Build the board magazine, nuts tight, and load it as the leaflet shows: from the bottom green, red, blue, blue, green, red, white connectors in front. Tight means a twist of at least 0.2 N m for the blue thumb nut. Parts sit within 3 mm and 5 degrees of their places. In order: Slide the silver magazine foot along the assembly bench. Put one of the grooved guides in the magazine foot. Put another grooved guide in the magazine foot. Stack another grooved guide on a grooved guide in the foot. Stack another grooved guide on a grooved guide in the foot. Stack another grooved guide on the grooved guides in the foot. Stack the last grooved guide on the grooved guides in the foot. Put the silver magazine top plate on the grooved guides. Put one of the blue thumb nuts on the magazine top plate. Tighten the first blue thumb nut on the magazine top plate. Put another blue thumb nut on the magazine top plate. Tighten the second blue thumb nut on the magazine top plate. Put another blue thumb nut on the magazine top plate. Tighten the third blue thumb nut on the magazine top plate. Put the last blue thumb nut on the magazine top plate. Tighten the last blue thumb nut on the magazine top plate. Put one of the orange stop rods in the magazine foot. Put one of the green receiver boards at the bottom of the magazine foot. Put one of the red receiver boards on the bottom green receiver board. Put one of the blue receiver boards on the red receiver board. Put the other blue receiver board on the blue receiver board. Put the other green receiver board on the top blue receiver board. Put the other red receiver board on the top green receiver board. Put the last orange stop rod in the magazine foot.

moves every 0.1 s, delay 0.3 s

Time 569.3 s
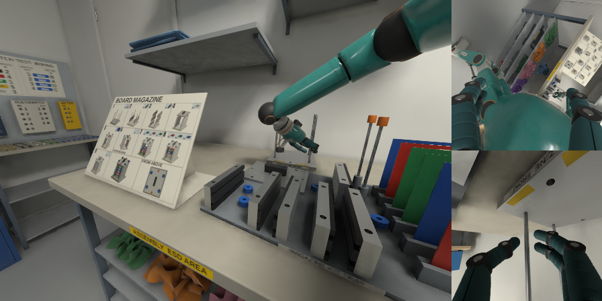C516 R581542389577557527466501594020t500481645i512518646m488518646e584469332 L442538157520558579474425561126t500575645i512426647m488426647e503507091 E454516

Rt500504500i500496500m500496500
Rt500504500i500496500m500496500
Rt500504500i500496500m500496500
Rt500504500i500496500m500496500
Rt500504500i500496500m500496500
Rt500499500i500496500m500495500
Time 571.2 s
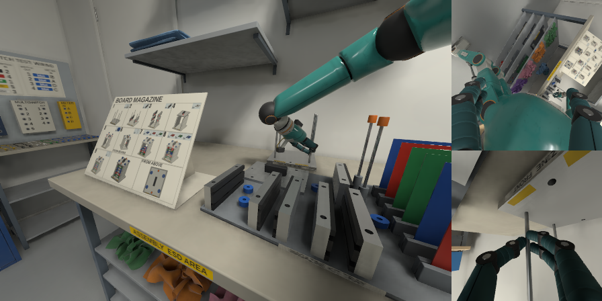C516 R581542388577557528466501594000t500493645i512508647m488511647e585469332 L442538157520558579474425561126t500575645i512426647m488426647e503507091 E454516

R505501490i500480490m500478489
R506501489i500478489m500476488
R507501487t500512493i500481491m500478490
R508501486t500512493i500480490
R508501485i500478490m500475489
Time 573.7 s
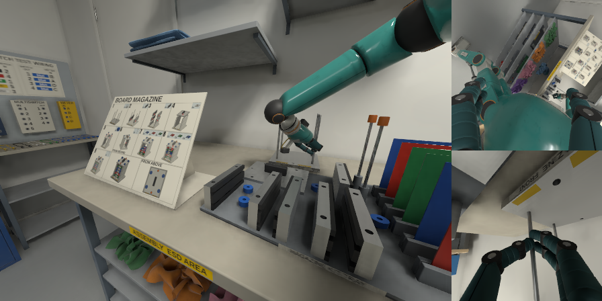C516 R582542384575559531463498593000t500503640i512512648m488515649e590466329 L442538157520558579474425561126t500575645i512426647m488426647e503507091 E454516

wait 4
Rt500511492i500478489m500475487
Rt500496499i500493494m500489492
Rt500478504i500509498m500505497
Rt500473506i500516499m500512498
Rt500470506i500519501m500513499
Rt500485502i500512501m500511499
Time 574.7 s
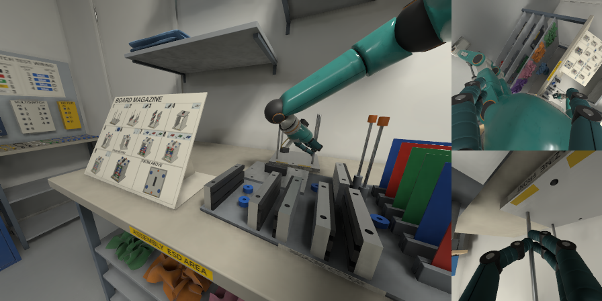C516 R582542384574559532463497593000t500498640i512510645m488515647e590466329 L442538157520558579474425561126t500575645i512426647m488426647e503507091 E454516

Rt500494500i500504500m500504500
R500501501t500501500
Rt500501500m500499500
hold
Rm500499500
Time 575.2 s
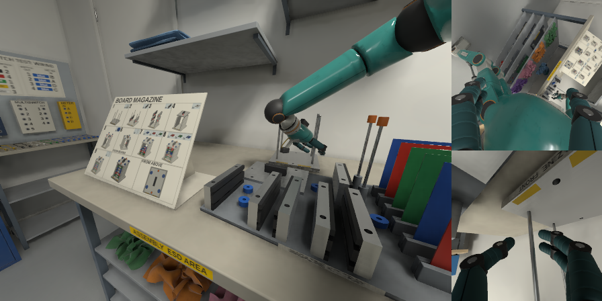C516 R582541384575559531463498593037t500473646i512527646m488527647e590466329 L442538157520558579474425561126t500575645i512426647m488426647e503507091 E454516

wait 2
R498497494498502499500
R497496489497504497500
R504501494
R511507502
R510506503
R504503501m500497500
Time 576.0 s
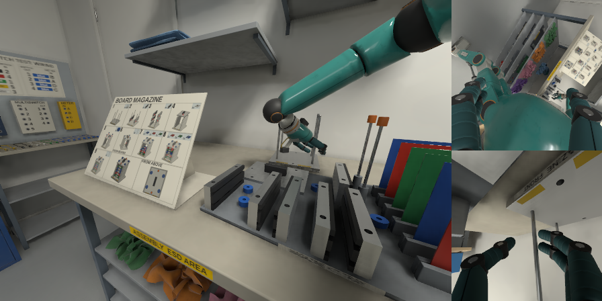C516 R582541381577558527466501594037t500473646i512526646m488528647e590467330 L442538157520558579474425561126t500575645i512426647m488426647e503507091 E454516

Rm500499500
hold
R500500501t500504500i500500501m500496500
R497499508t500505500i500501500m500495500
R493498514t500505500m500495500
R494498510t500505500m500495500
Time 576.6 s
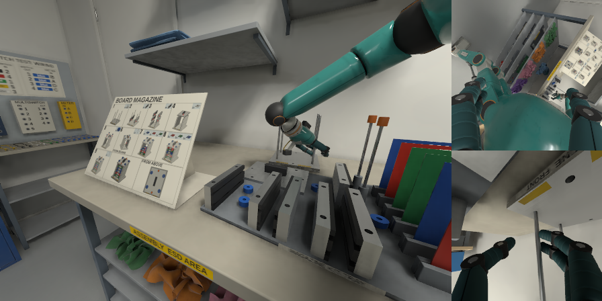C516 R584543382577557527466501594037t500473646i512527646m488526647e590467330 L442538157520558579474425561126t500575645i512426647m488426647e503507091 E454516

Rt500505500m500495500
R500500500500500500500t500505500m500495500
Rt500505500m500495500
Rt500505500m500495500
Rt500505500m500495500
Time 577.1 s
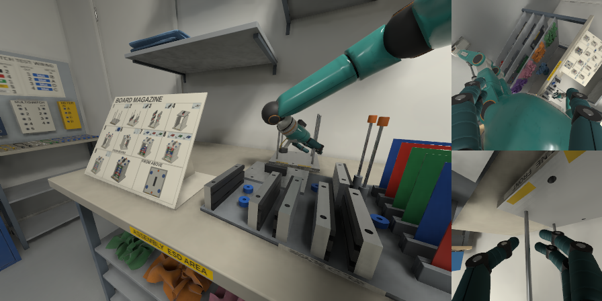C516 R583542386577557527466501594026t500480645i512528646m488519647e587468331 L442538158520558579474425561126t500575645i512426647m488426647e503507091 E454516

Rt500505500m500495500
Rt500505500m500494500
Rt500505500m500494500
Rt500505500m500494500
Rt500501499m500499499
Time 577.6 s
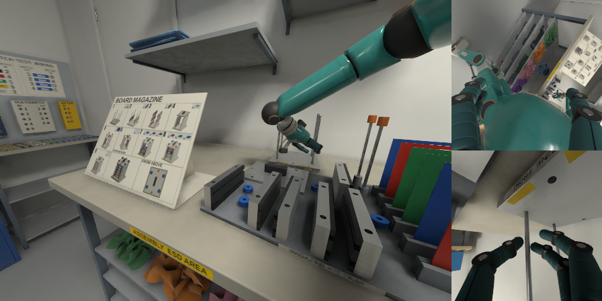C516 R583542386577557527466501594015t500488645i512528646m488512647e587468331 L442538158520558579474425561126t500575645i512426647m488426647e503507091 E454516

Rt500513494i500490498m500490495
Rt500524485i500479494m500480489
Rt500532478i500473490m500473484
Rt500529480i500480492
Rt500528482i500487495m500473485
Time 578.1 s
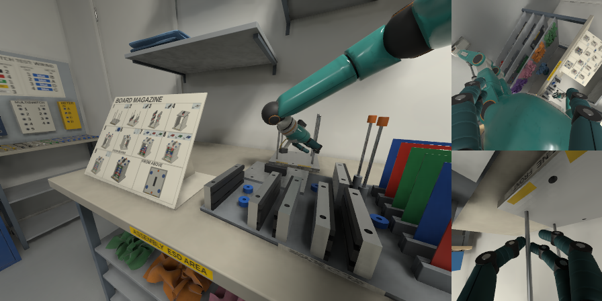C516 R583542386578557526467502594004t500493644i512521645m488508646e587468331 L442538158520558579474425561126t500575645i512426647m488426647e503507091 E454516

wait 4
R495499501
R496499499
R497499497
R498499496
R499499494t500525482i500485494m500472483
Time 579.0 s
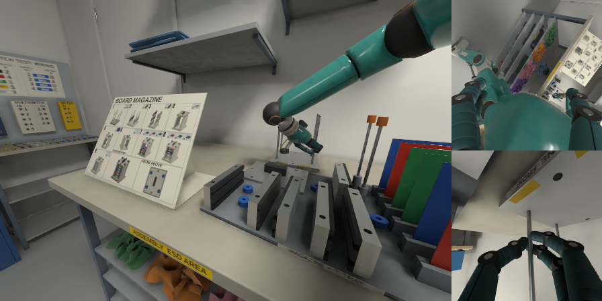C516 R584542385578557526467502594000t500496643i512513642m488506646e588468331 L442538157520558579474425561126t500575645i512426647m488426647e503507091 E454516

R499499493
R499499491t500523484i500483493m500471482
R500499489
R501499488t500524482i500483494m500472484
R501499486
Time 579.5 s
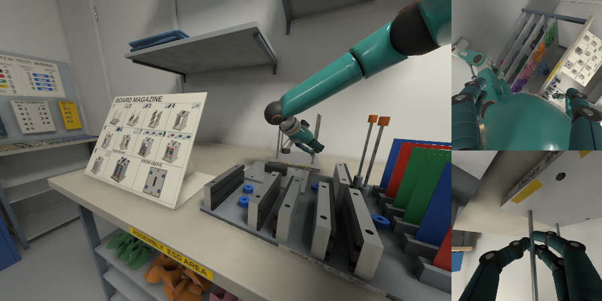C516 R584542384577558527466501594000t500499642i512516643m488507647e590467329 L442538157520558579474425562126t500575645i512426647m488426647e503507091 E454516

R502499486
R503499485
R504499485t500519485m500469482
R505500485
R506500484
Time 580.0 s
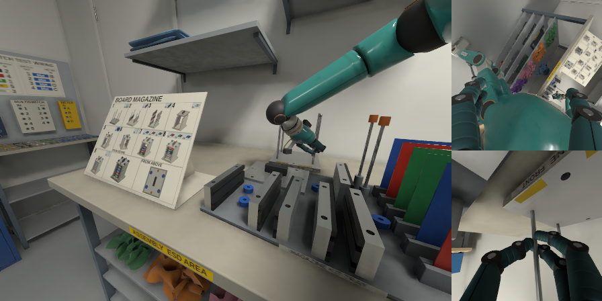C516 R585542381576558528466500594000t500505639i512521644m488512649e591466328 L442538157520558579474426562126t500575645i512426647m488426647e503507091 E454516

R507500484t500516488i500476492m500466481
R507500484
R507500485
hold
hold
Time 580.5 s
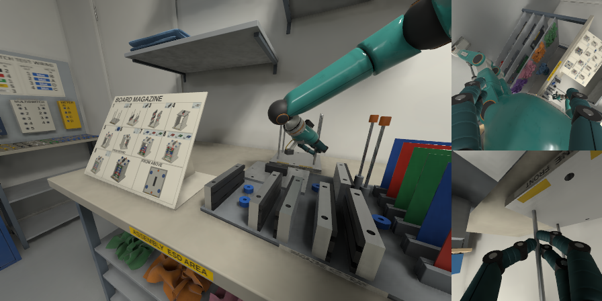C516 R585542379576559529465499594000t500507638i512523644m488514649e593465328 L442538157520558579474426562126t500575645i512426647m488426647e503507091 E454516

hold
hold
R507500489
R508500487
R509500485
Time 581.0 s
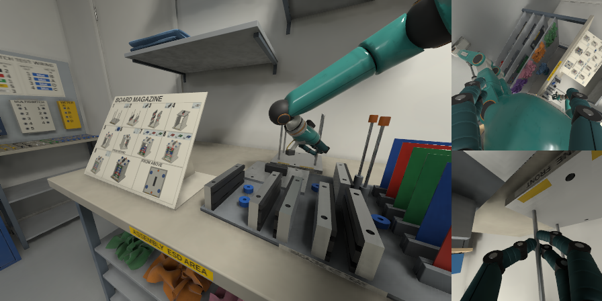C516 R585542378576559528465500594000t500507638i512523644m488514649e593465327 L442538157520558579474426562126t500575645i512426647m488426647e503507091 E454516

R509500484
R509500484
hold
hold
hold
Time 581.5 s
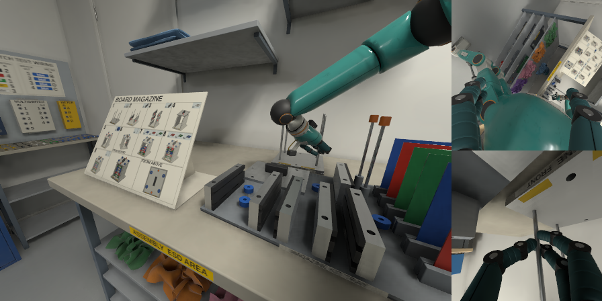C516 R586542376576559529465499594000t500507638i512524644m488515649e594464327 L442538157520558579474426562126t500575645i512426647m488426647e503507091 E454516

hold
R501499499500500500500
hold
R501499497
Rt500517486i500478493m500467482
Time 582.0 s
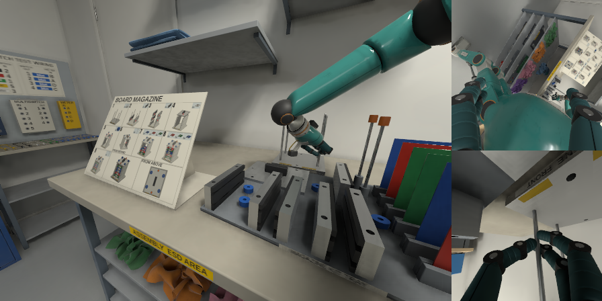C516 R586542376575559528465500594000t500506639i512522644m488513649e594464327 L442538157520558579474425562126t500575645i512426647m488426647e503507091 E454516

R500500500500500500500
hold
hold
Rt500519486i500480494m500469483
R500500500500500500500
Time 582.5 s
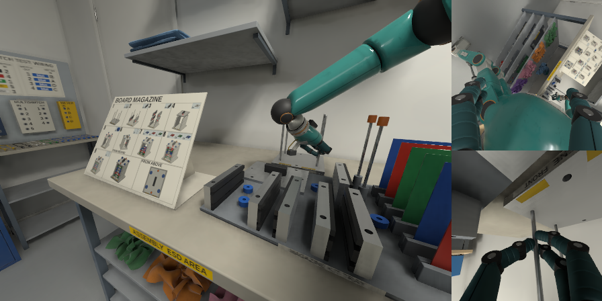C516 R585542377574560529465499594000t500504639i512520644m488512648e594464327 L442538157520558579474425561126t500575645i512426647m488426647e503507091 E454516

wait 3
Rt500517488i500483495m500473487
Rt500507495i500493498m500488495
Rt500499500i500501500m500501500
Rt500498500i500502500m500501500
Rt500497500i500503500m500502499
Rt500497500i500504500m500503499
Rt500480504i500512501m500513498
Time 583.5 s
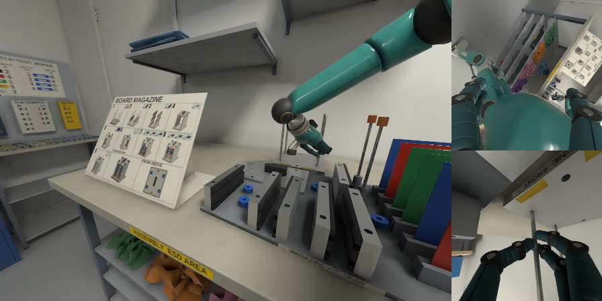C516 R585542377574561529465499594000t500502639i512522644m488515649e595464327 L442538158520558579474425561126t500575645i512426647m488426647e503507091 E454516

Rt500473505i500515502m500516497
Rt500477505i500510502m500512498
Ri500503501m500504499
Rt500495501i500497500m500499500
Ri500494500m500497500
Ri500493500
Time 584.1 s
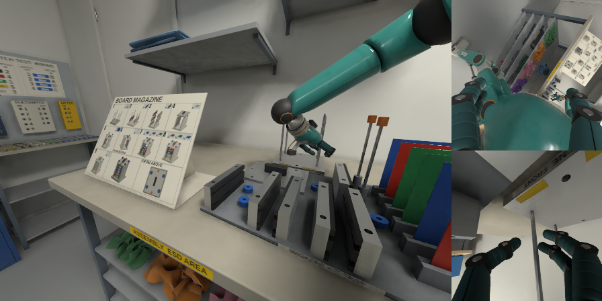C516 R585542377574560529465499594038t500477644i512536646m488529646e594464327 L442538158520558579474425561126t500575645i512426647m488426647e503507091 E454516

Ri500493500
hold
R499500499i500498500m500499500
R493498490499498502500t500501500
R484496479498496505500t500505499i500497499m500496499
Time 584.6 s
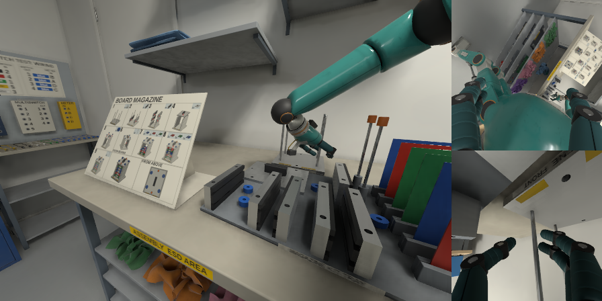C516 R585542377574560529465499594036t500474645i512528646m488526646e594464327 L442538157520558579474425561126t500575645i512426647m488426647e503507091 E454516

R472494475497495508500t500500501i500499500m500498500
R462493475495493511500t500504499i500496499m500492498
R457492478493491513500t500498501i500500501m500500501
R457493480492490514500m500501500
R458493481491489515500t500497501
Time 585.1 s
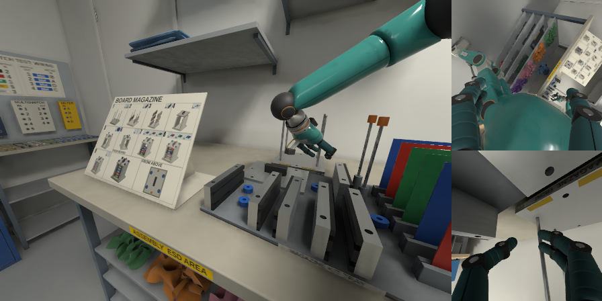C516 R576540368566568531458499591032t500476645i512526646m488525646e596461325 L442538158520558579474425561126t500575645i512426647m488426647e503507091 E454516

R459493481491489515500
R460493481490489514500
R461494482489489513500
R461494483488489513500
R460494482488489514500
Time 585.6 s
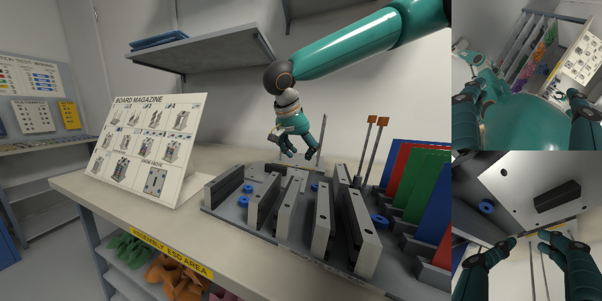C516 R552537357539587529441499581034t500474646i512526647m488525646e597458324 L442538158520558579474425561126t500575645i512426647m488426647e503507091 E454516

R459494482487489513500
R457493481487489512500
R456494481487489511500e484500509
R456494481487489511500e480502510
R456495481488491509500
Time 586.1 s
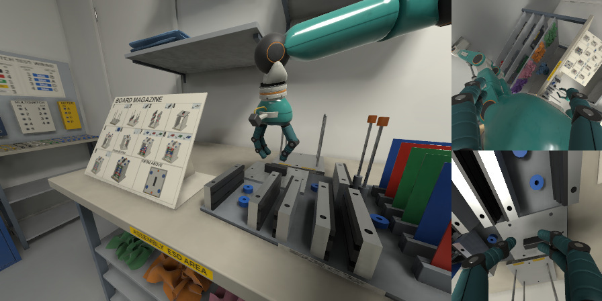C516 R526533345509599510424500565034t500474646i512526647m488525646e593458327 L442538158520558579474425561126t500575645i512426647m488426647e503507091 E454516

R460500482489492507500
R474509489492494505500
R488518495496497503500
R498515498
R500506500
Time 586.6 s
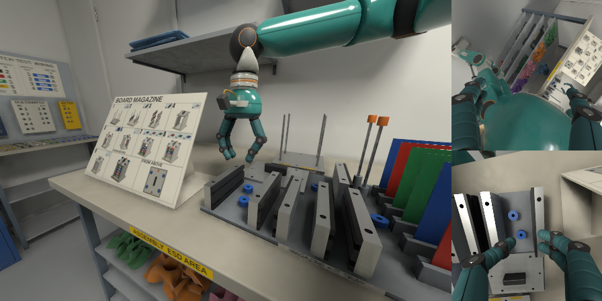C516 R506532335495599490415501552034t500474646i512526647m488525646e582462332 L442538158520558579474425561126t500575645i512426647m488426647e503506091 E454516

hold
R500500500
R500500500
R497507505499500500500
R493516511499501501500
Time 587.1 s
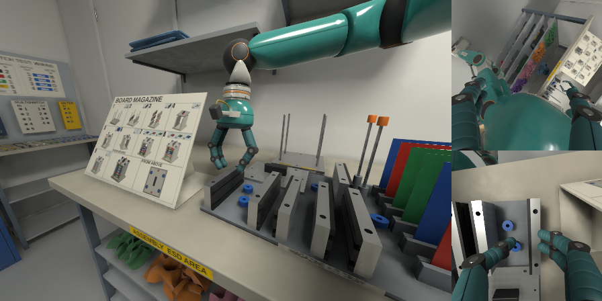C516 R504537334493599488414500551034t500474646i512526647m488525646e581463333 L442538158520558579474425561126t500575645i512426647m488426647e503507091 E454516

R494521510499501501500
R498520505
R499514501
hold
hold
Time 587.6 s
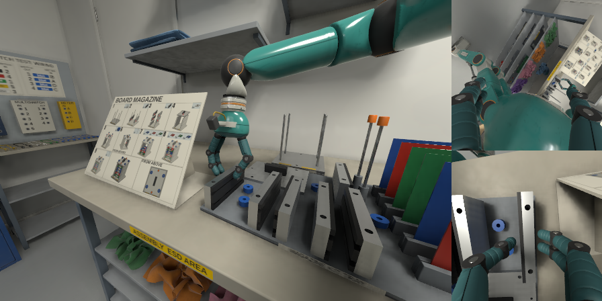C516 R502545338493599487415501552034t500474646i512526647m488525646e578468334 L442538157520558579474425561126t500575645i512426647m488426647e503506091 E454516

hold
R500501500t500505500i500495500m500496500
hold
R500501500t500505500i500494500m500496500
Rt500505500i500494500m500496500
Rt500505500i500494500m500496500
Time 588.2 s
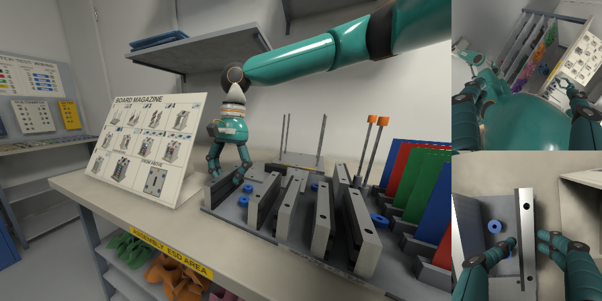C516 R502547338493599487415500552029t500477646i512523647m488523646e578468334 L442538158520558579474425561126t500575645i512426647m488426647e503507091 E454516

Rt500503500i500494500m500496500
R500500500t500500499i500499499m500496500
Rm500499500
Rt500515494i500488495m500492497
Rt500528488i500478492m500482493
Rt500536480i500471487m500474488
hold
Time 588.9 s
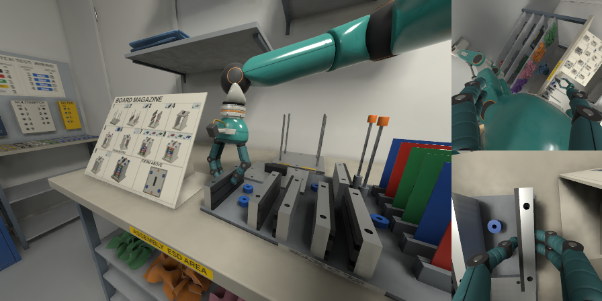C516 R502547338492599487415500552020t500480645i512518646m488518646e578468334 L442538157520558579474425561126t500575645i512426647m488426647e503507091 E454516

R500492500t500533481
R500479500
R500465500
R501455500
R509455505500508500500
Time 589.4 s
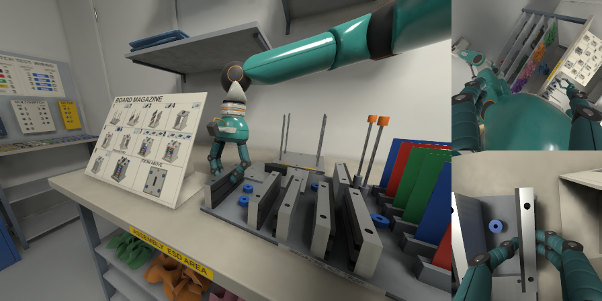C516 R502543337492599487415500552017t500483645i512517647m488517646e578467334 L442538157520558579474425561126t500575645i512426647m488426647e503506091 E454516

R524462512500523500500
R534472516499533500500
R537479518499536500500
R537484518500536500500
R534486516500536500500
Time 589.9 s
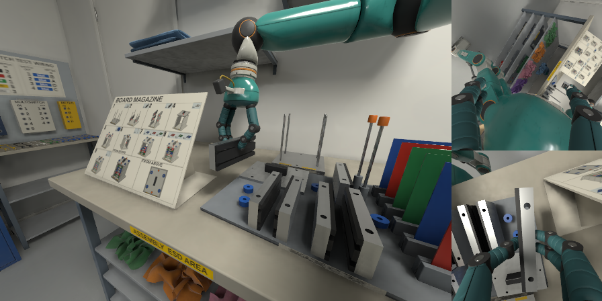C516 R511522342489599490434500575017t500483645i512517647m488517646e589458328 L442538157520558579474425561126t500575645i512426647m488426647e503507091 E454516

R531486515500536500500
R530487515500536500500
R530487515500537500500
R529487514500537500500
R529487514500536500500
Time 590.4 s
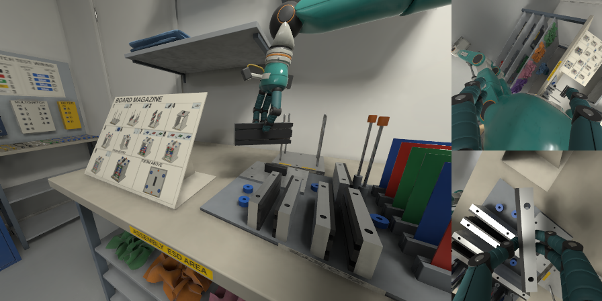C516 R529515352485599499498501600017t500483645i512517647m488517646e604451317 L442538157520558579474425561126t500575645i512426647m488426647e503507091 E454516

R528488513500536500500
R528488513500536500500e511498488
R528488514500537500500
R528487514500537500500
R529488514500536500500
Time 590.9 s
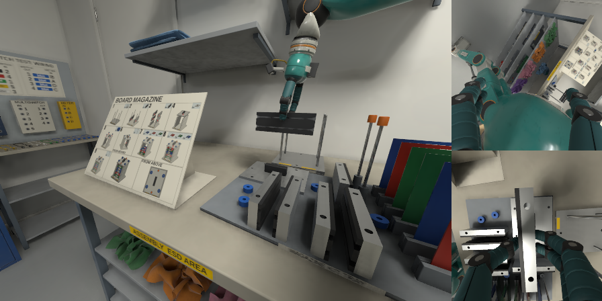C516 R545508360488599509563500578017t500483645i512517647m488517646e611447309 L442538157520558579474425561126t500575645i512426647m488426647e503507091 E454516

R529486515500536500500
R530486516500537500500
R531487518500537500500
R532487520500536500500
R533486524500535500500t500532482m500474488
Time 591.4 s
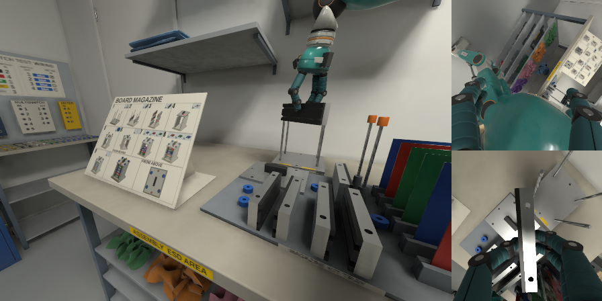C516 R561502369497599515598501518017t500483645i512517647m488517646e614445305 L442538157520558579474425561126t500575645i512426647m488426647e503507091 E454516

R536486529500535500500
R537486532500528500500
R535487531500515500500
R529493526
R520503518501501499500
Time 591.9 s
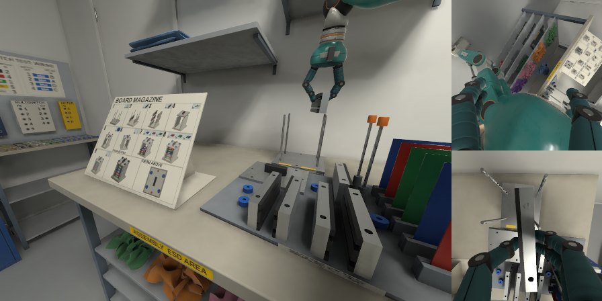C516 R581495384506599513589501455017t500483645i512517647m488517646e610447309 L442538157520558579474425561126t500575645i512426647m488426647e503507091 E454516

R511507510
R504504503
hold
hold
hold
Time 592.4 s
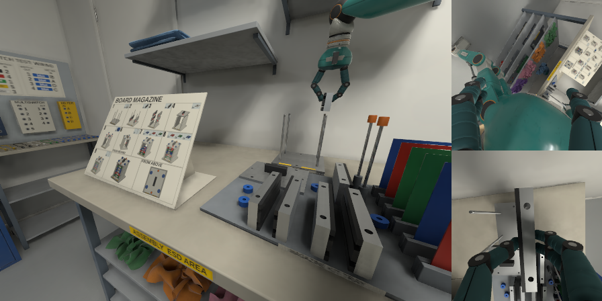C516 R590495393507599513587501450017t500483645i512517647m488517646e607449314 L442538157520558579474425561126t500575645i512426647m488426647e503507091 E454516

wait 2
R500500500
R500503500
R500504499499501500500
R500503499
R500503500m500473487
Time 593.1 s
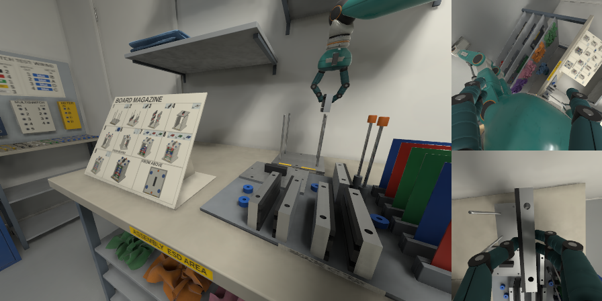C516 R590497393507599513587500450017t500483645i512517647m488517646e607449314 L442538157520558579474425561126t500575645i512426647m488426647e503507091 E454516

R500504500
R500504500
R500499500
R500498499
hold
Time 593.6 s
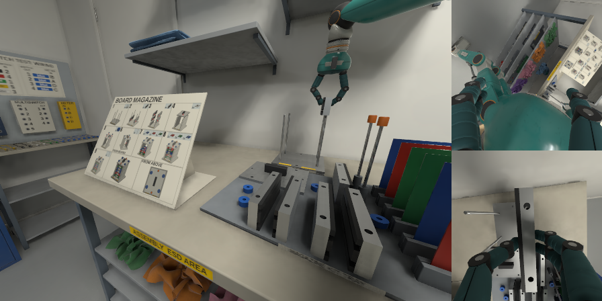C516 R591498393507599513586500450017t500483645i512517646m488517646e607449314 L442538158520558579474425561126t500575645i512426647m488426647e503507091 E454516

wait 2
R500499500
hold
R501499499
R501499498
R500499499
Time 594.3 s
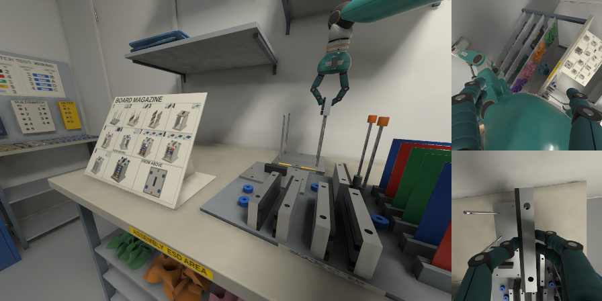C516 R591498393507599513586500450017t500483645i512517647m488517646e607449314 L442538157520558579474425561126t500575645i512426647m488426647e503507091 E454516

R499499500500500499500
R498499501
R498500501
R499499501
R499499501
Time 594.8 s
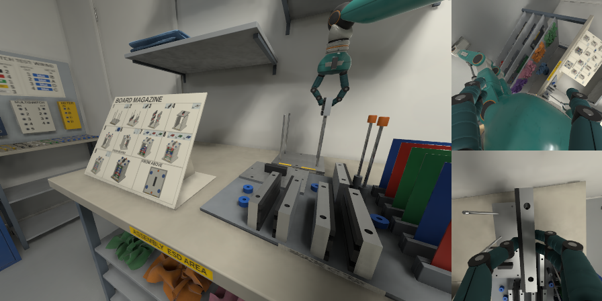C516 R591499393508599513586499450017t500483645i512517647m488517646e607449314 L442538157520558579474425561126t500575645i512426647m488426647e503507091 E454516

R500499501
R501500500
R501500499
R502500498
R501499498
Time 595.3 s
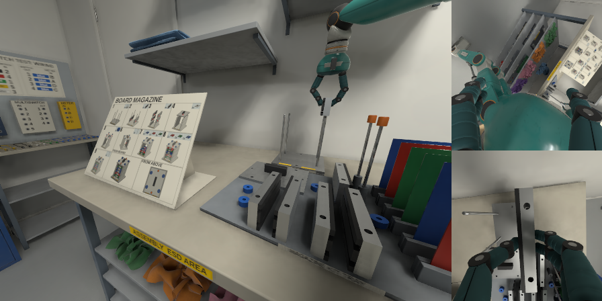C516 R591499393508599513587499450017t500483645i512517647m488517646e607449314 L442538157520558579474425561126t500575645i512426647m488426647e503507091 E454516

R500499497
R498499498
R498499500
R497499500
R498499500
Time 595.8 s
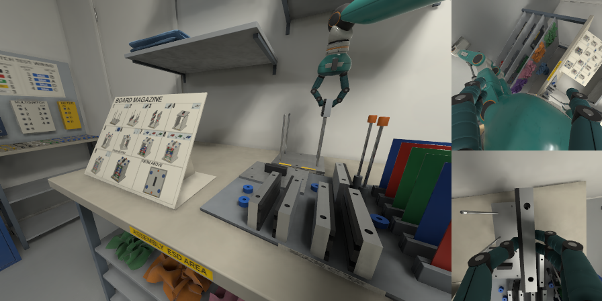C516 R591499392508599513586499450017t500483645i512517647m488517646e607449313 L442538157520558579474425561126t500575645i512426647m488426647e503507091 E454516

R499499500
R501499500
hold
hold
R500499500
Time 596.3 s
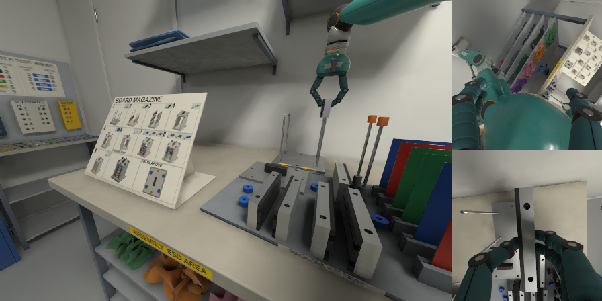C516 R590500393508599513587499450017t500483645i512517647m488517646e607449314 L442538157520558579474425561126t500575645i512426647m488426647e503507091 E454516

R500501500
R500503500
R500504500
R500504499
R500499500
hold
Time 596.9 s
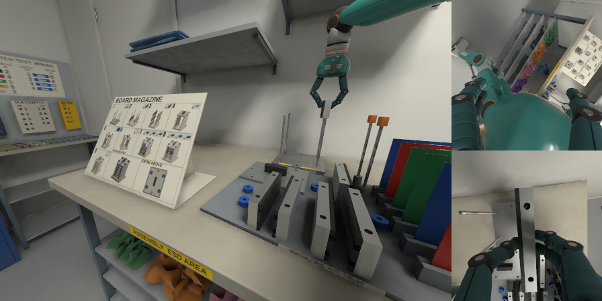C516 R591501393508599513586499450017t500483645i512517647m488517646e607449314 L442538157520558579474425561126t500575645i512426647m488426647e503507091 E454516

hold
hold
hold
Rt500531483m500473486
hold
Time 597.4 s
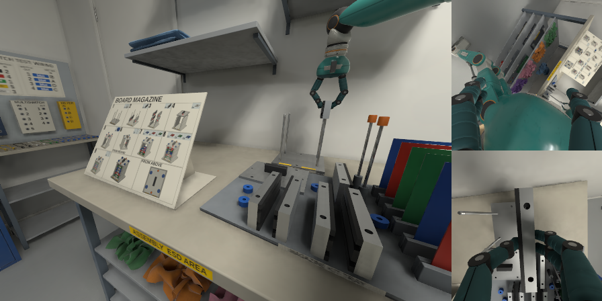C516 R591501393508599513587499450017t500483645i512517647m488517646e607449314 L442538157520558579474425561126t500575645i512426647m488426647e503507091 E454516

R501498499
R502499498
hold
R498499500
R497500501
R497500501
